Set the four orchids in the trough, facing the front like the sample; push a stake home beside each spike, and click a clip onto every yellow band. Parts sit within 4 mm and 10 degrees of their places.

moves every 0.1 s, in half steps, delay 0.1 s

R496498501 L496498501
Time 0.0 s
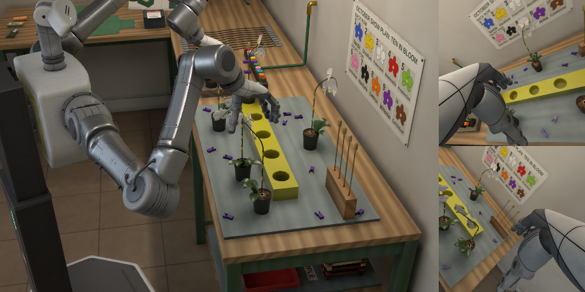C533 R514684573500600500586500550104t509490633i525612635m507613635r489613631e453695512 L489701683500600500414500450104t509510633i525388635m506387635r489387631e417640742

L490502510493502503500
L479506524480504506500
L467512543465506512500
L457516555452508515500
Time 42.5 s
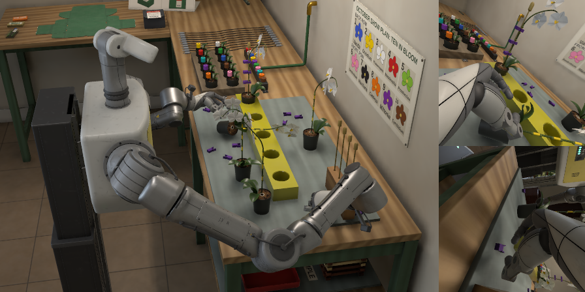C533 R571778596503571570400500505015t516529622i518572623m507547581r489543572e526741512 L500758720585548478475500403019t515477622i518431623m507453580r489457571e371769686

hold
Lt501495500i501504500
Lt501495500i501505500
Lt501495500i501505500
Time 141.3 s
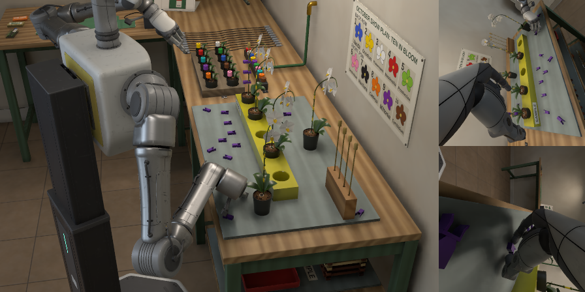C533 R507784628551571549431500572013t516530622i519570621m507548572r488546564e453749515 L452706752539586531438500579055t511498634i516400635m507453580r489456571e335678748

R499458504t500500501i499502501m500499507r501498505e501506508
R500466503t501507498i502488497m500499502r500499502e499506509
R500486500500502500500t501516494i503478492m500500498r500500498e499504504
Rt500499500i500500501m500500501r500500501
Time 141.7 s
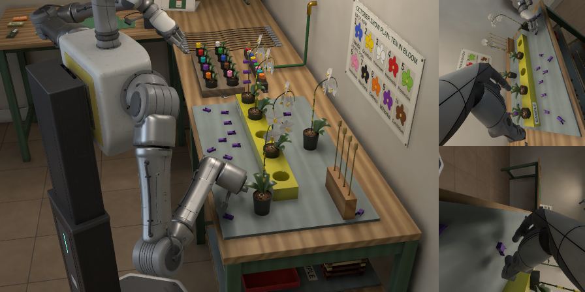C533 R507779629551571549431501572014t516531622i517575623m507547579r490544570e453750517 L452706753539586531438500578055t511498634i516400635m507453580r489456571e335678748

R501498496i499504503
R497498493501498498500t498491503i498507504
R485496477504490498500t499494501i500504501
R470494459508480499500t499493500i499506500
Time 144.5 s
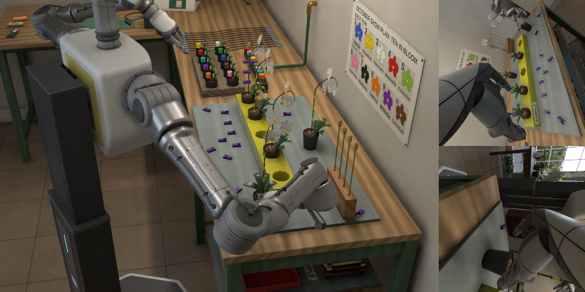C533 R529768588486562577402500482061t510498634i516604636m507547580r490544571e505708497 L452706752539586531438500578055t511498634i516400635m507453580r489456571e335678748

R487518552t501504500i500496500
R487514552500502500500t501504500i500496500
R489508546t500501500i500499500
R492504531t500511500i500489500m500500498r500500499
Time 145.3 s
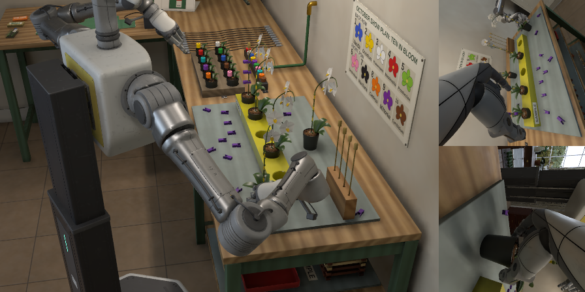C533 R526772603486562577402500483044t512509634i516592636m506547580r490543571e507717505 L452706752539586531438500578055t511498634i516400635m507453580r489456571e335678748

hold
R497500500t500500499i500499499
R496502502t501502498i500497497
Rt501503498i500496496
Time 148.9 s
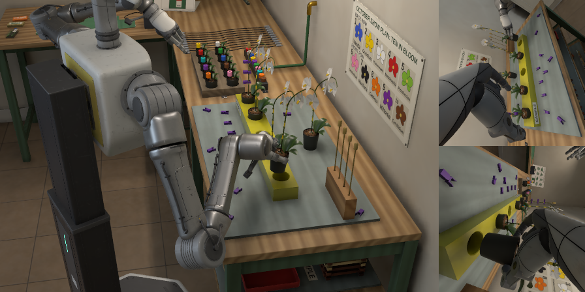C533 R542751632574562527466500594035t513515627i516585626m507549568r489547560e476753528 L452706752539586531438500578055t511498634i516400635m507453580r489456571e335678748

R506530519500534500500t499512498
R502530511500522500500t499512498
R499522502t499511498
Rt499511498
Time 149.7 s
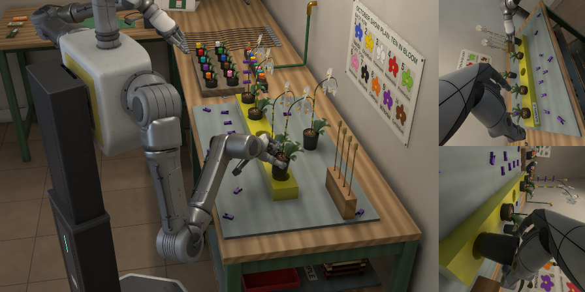C533 R543757634578562513483500599035t514515626i516585626m507549568r489547560e465760540 L452706752539586531438500578055t511498634i516400635m507453580r489456571e335678748

R501498496t499512498
Rt499512498
R501498496500502500500t499512498
R500498497t499511498
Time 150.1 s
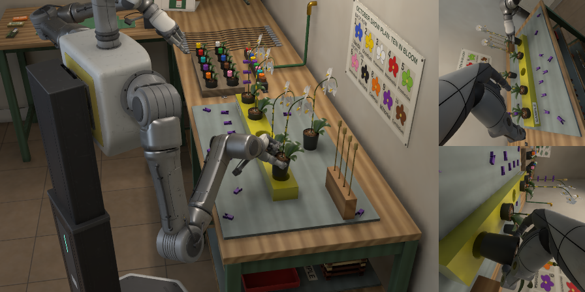C533 R543757634578562513484500599035t514515626i516585626m507549568r489547560e465760540 L452706752539586531438500578055t511498634i516400635m507453580r489456571e335678748

Rt499511499
Rt499511499
R500502497501500496500t499511499
R500510497502500487500t499512498
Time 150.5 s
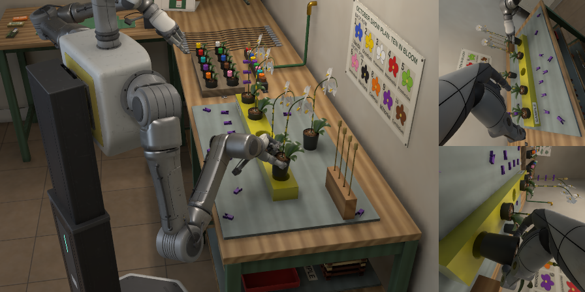C533 R543757634578561512484500599035t513515627i516585626m507549568r489547560e464760541 L452706752539586531438500578055t511498634i516400635m507453580r489456571e335678748

R500520497502500484500t499512498
R500526497t499512498
R498528499501500496500t499511498
R498530499t499511498
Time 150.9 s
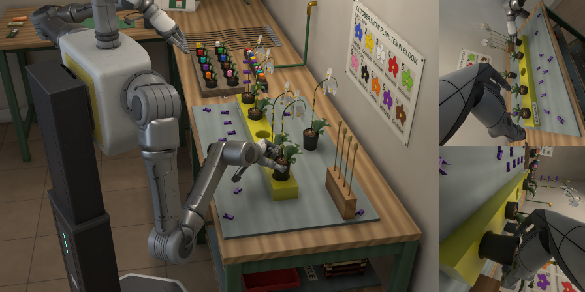C533 R543761634582555513484501599035t514515626i516585626m507549568r489547560e459761540 L452706752540586531438500578055t511498634i516400635m507453580r489456571e335678748

R500528497t499511498
R500526497t499511499
R500526497t499511499
R498522496t499511499
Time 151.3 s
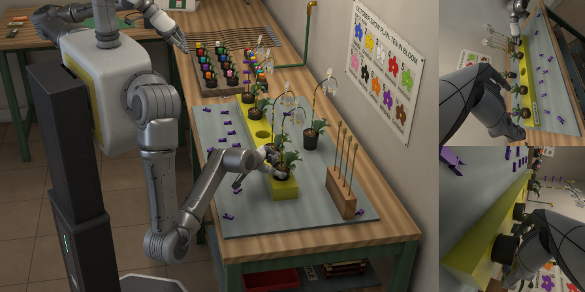C533 R543767634583555513484501599035t514515626i516585626m507549568r489547560e456760539 L452706752539586531438500578055t511498634i516400635m507453580r489456571e335678748

R498514496t499512498e490500503
Rt499512498e495500504
Rt499512498
Rt499512498i502489498
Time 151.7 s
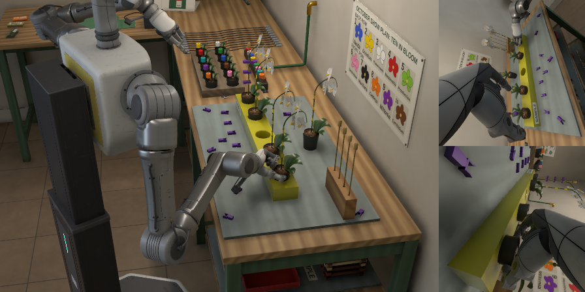C533 R543770634583555513484501599035t514515626i516584626m507549568r489547560e454760539 L452706752539586531438500578055t511498634i516400635m507453580r489456571e335678748

Rt499512498
Rt499506499i501494499
Rt500500501i499500500
Rt500499501i500501501
Rt500499501
Rt500499502i500501502
Ri500501502
Rt499496505i500505506m500500501
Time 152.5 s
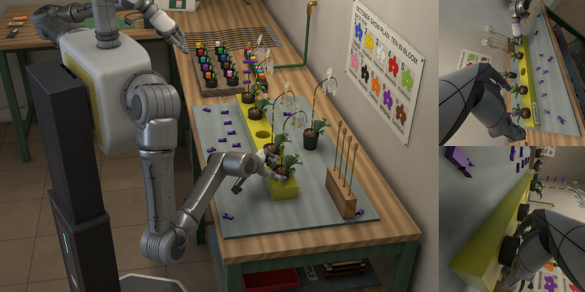C533 R543770634583555513484501599039t513513628i516587628m507549568r489547560e454760539 L452706752539586531438500578055t511498634i516400635m507453580r489456571e335678748

Rt498493505i500508507m500499506r500498505
Rt498491504i500510505m500498508r500499505
Ri500508502m500498508r500499506
Rt499496501m500500506r500499506
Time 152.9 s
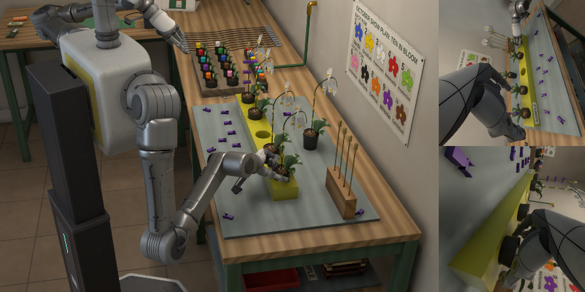C533 R543770634583555513484501599051t511505633i516597635m507547574r489545565e454760539 L452706752539586531438500578055t511498634i516400635m507453580r489456571e335678748

Rm500500504
Rr500498504
Rm500500502
R485494497
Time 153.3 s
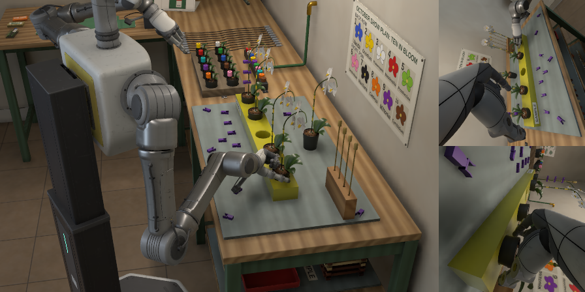C533 R543770634583555513484501599055t511502634i516600635m507547579r489544571e454760539 L452706752539586531438500578055t511498634i516400635m507453580r489456571e335678748

R461486492
R445480488
R442480485
R455486490
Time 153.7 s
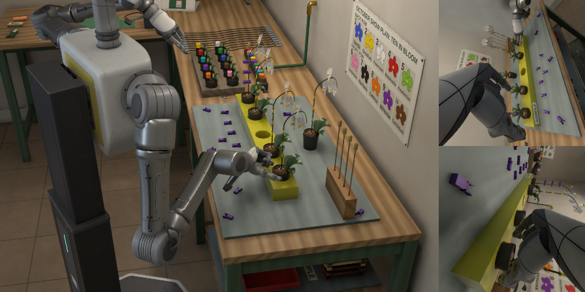C533 R535767633583555513484501599055t511502634i516600635m507547580r489543571e449760538 L452706752540586531438500578055t511498634i516400635m507453580r489456571e335678748

R479494495
hold
hold
hold
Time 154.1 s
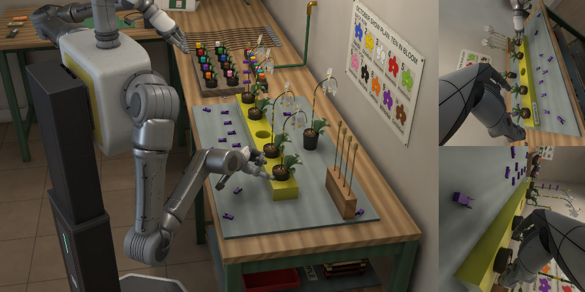C533 R531766632583555513484501599055t511502634i516600635m507547580r489543571e444759537 L452706752539586531438500578055t511498634i516400635m507453580r489456571e335678748

R503498472500500503500t500501499i500496500e503492478
R509496443500500507500t501505500i500492498e512482449
R517494411498500513500t501508497i500490495e524466419
R525494393499502519500t502510493i500490491
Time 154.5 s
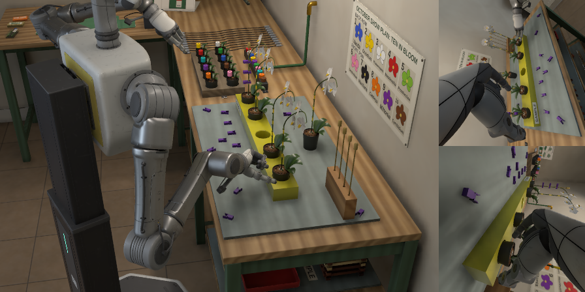C533 R532765625581558513484500599049t511505634i516594634m507547580r489543571e444758532 L452706753540586531438500578055t511498634i516400635m507453580r489456571e335678748

R535490382499506522500t502510490i500490490
R545488382497508525500t503510491i501490494
R559484387497508528500t502510494i501491497e572420399
R573484395497508528500t502509498i501497500
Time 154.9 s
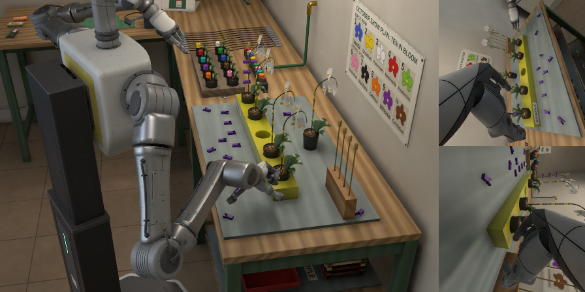C533 R540764601570570509488499599029t514519624i517580624m507547580r489543571e453745509 L452706752540586531438500579055t511498634i516400635m507453580r489456571e335678748

R586484407497508528500i500496500
R597482419497508528500t498495504i500497499m500500499e599406443
R606480431499508526500t499492502i500498500m499500500e602412464
R612480440500508524500t499496499m499500500e603418480
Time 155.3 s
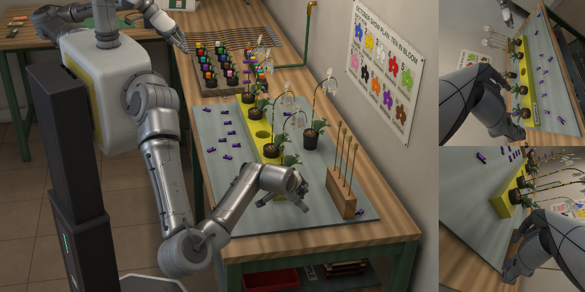C533 R558761582555583505493499600023t515522624i517575623m507547580r489543571e472725493 L452706752540586531438500578055t511498634i516400635m507453580r489456571e335678748

R618484452500506524500t501502497m500500501e609428499
R621486461500504524500t501504498m501500500e611442520
R625492476499502526500t501504499e616462544
R624502495497500528500t500502500i500498499e620482569
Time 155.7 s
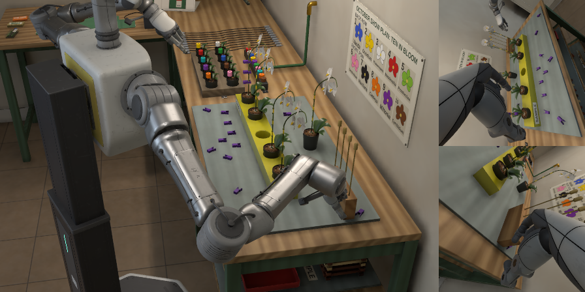C533 R583759572540592503497498600023t515522622i517576624m507547580r489543571e495710492 L452706752539586531438500578055t511498634i516400635m507453580r489456571e335678748

R611516523497498528500t500505499i501495498m500500498r500501499
R594528547497496528500t500502500i500500499m499500500r501500500
R570544574497492528500t500502500i500499500
R550554592497490525500i499503501m500500501r500500501
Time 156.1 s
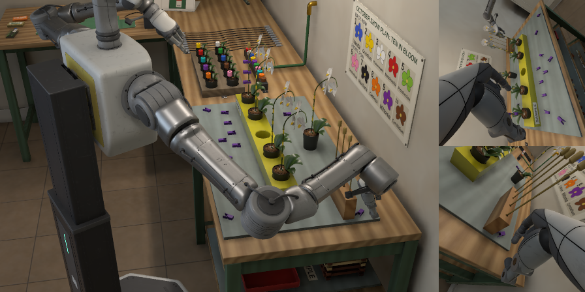C533 R605764578519598502495499600019t516525622i518573623m507547579r489543571e519709510 L453706752539586531438500578055t511498634i516400635m507453580r489456571e335678748

R528558596497488522500
R513554585496490519500
R499544560495492514500
R493534537497496508500
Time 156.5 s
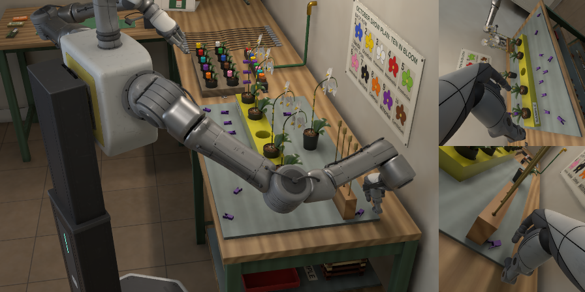C533 R610776597502600501487499599019t516526622i517575623m507547580r489543572e535713537 L453706752539586531438500578055t511498634i516400635m507453580r489456571e335678748

R491518516499498504500
R495506504
hold
hold
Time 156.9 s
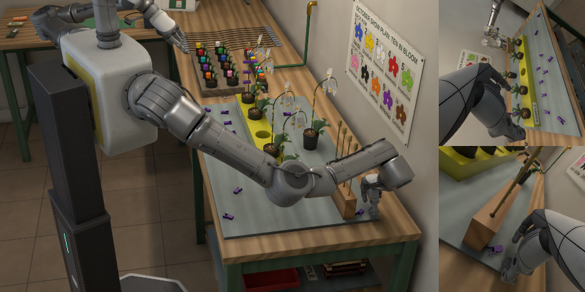C533 R609779600499600501486499599019t516526622i517575623m507547580r489543572e537714544 L452706752539586531438500578055t511498634i516400635m507453580r489456571e334678748

R490508497500496497500
R479516495500494497500
R474524491498494499500
R477522494500494500500
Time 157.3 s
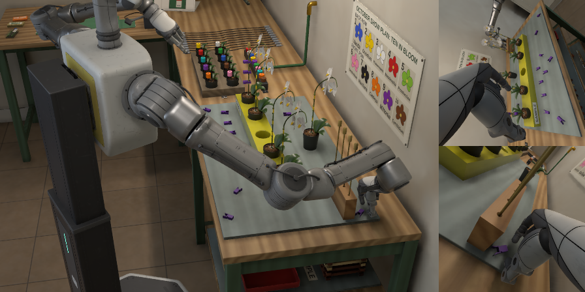C533 R607782600501600500483500599019t516526622i517575623m507547580r489543572e536715543 L452706752539586531438500578055t511498634i516400635m507453580r489456571e334678748

R485520497
R492512497
hold
R497502498
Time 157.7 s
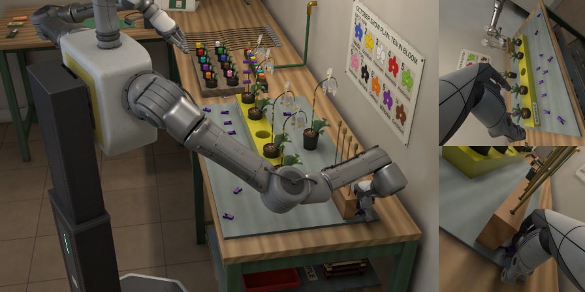C533 R604785599501600500481500598019t516526622i517575623m507547580r489543572e534717542 L452706752539586531438500578055t511498634i516400635m507453580r489456571e334678748

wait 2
Rt500503500i500498501
Rt501505500i501496501
hold
Rt501505500i501495500
Rt501504500i501495500
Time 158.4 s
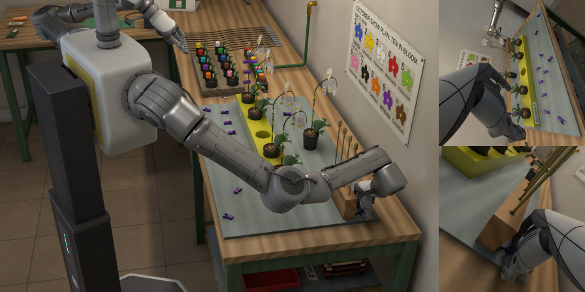C533 R604785600500600500481500598014t516530622i518574624m507547580r489543572e534717542 L452706752539586531438500578055t511498634i516400635m507453580r489456571e334678748

Rt501504500
Rt501504500i501495500
Rt501504500
Rt500504500i500495500
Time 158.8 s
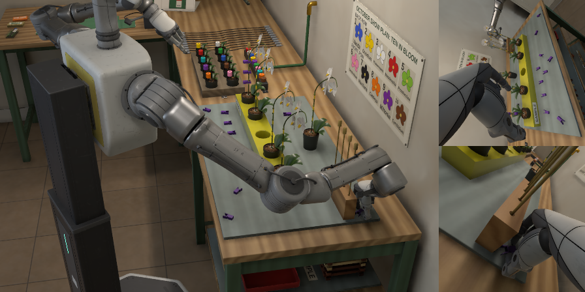C533 R604785600500600501481500598009t517534622i518571624m507547580r489543572e534717542 L452706752539586531438500578055t511498634i516400635m507453580r489456571e334678748

Rt501504500i500495500
Rt500504500i500495500
Rt501504500i501494500
Rt501504501
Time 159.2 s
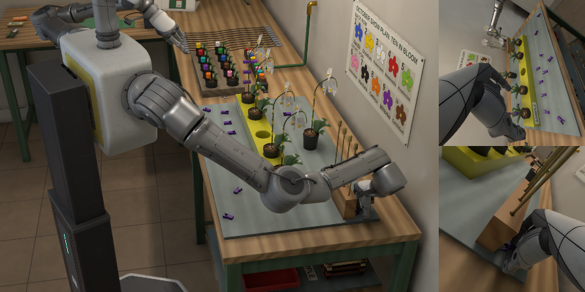C533 R604785600500600501481500598002t518540622i518569624m507547580r489543572e534717542 L452706752540586531438500578055t511498634i516400635m507453580r489456571e335678748

Rt500499500i500497499
Rt501509496i502489495m500500499r500500498
Rt502519490i504479489m500500497r500500497
Rt503527486i505473484m500500496r500500497
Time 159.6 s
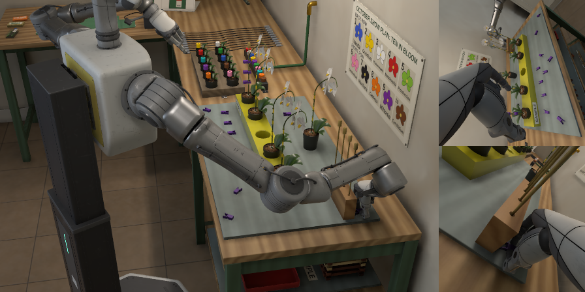C533 R604785600500600500481500598000t518542622i518566623m507547579r489544571e534717542 L452706752539586531438500578055t511498634i516400635m507453580r489456571e335678748

Rt503526487r500500497
R498492496t503525487i505474485m500500497r500500497
R498476496t503525487m500500497r500500497
R505460493500490497500t503525487m500500497r500500497
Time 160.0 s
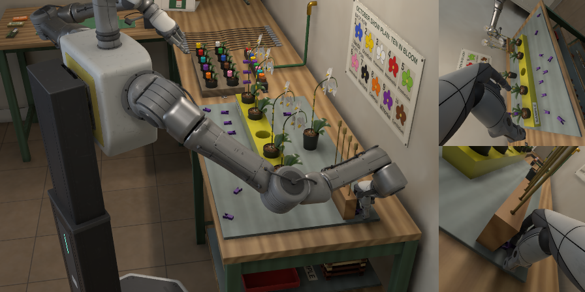C533 R604785599500600500481500598000t518543621i520566623m507547576r489544567e534717542 L452706752539586531438500578055t511498634i516400635m507453580r489456571e335678748

R515450486498472496500t503526486i505475485m500500497r500501497
R518458486500470497500t503526486m500500497r500501497
R509478491500482500500t503526486m500500497r500501497
Rt503526486m500500497
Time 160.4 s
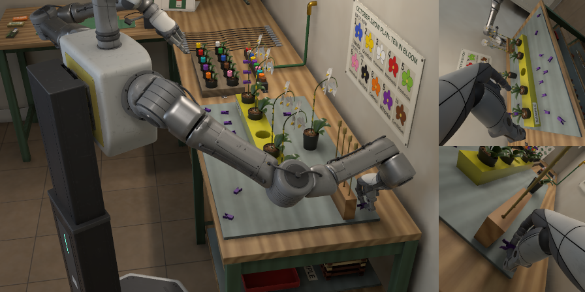C533 R607776597503600500467501594000t518542622i519566623m507547572r489544563e538712543 L452706752539586531438500578055t511498634i516400635m507453580r489456571e334678748

R497498498t503526486m500501498r500501498
Rt503526486m500501498
Rt503526486m500502499r500502499
Rt503526486
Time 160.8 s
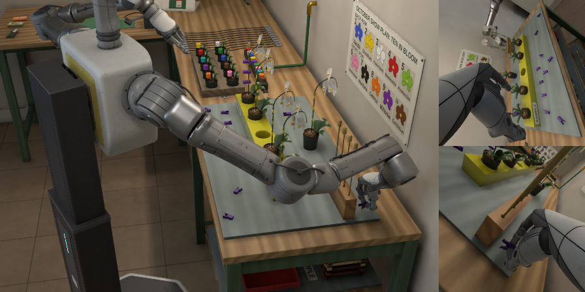C533 R607776597502600500465501594000t518542622i519566623m507548568r489545561e538711544 L452706752539586531438500578055t511498634i516400635m507453580r489456571e334678748

Rt503526486
Rt503526486
Rt503526486
Rt503526486
Rt503526486
R502494494500496497500t503526486
R519474467499478492500t503526486
R533452437498460486500t503526486
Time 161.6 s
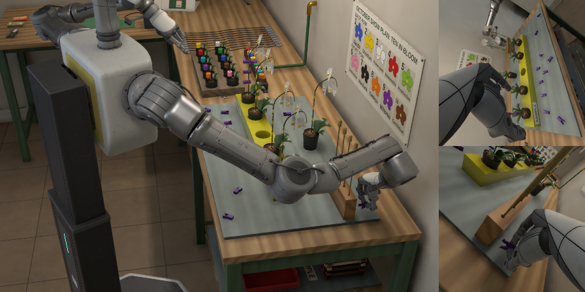C533 R607776597503600500464501593000t518542622i519566623m507549568r489547560e538711544 L452706752539586531438500578055t511498634i516400635m507453580r489456571e334678748

R515448424498448486500t503526486
R481460427497444490500t503526486
R440474435496442495500t503526486
R408484447497440498500t503526486
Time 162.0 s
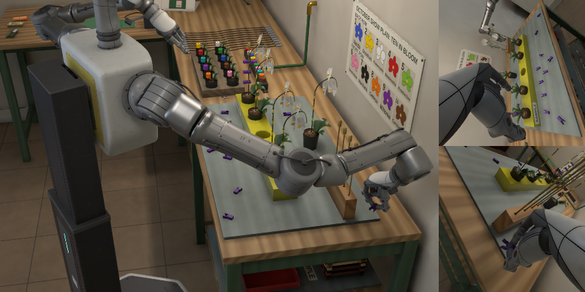C533 R609766582512599501432507573000t518542622i519566623m507549568r489547560e540704538 L453706752539586531438500578055t511498634i516400635m507453580r489456571e334679748

R387492459496438502500t503526486e462498419
R376498468495436504500t503526486e464486423
R371502477494436505500t503526486e470470429
R367504484493438507500t503526486e471474440
